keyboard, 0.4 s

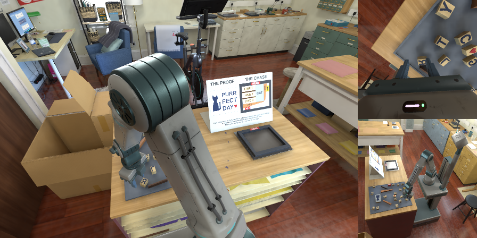R -172 658 358, 1 100 -1, 41 0 91, 44. Base. Camera 719, 0 67 75, 100 0 0

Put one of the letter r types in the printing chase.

> d6 f13 w3 q1
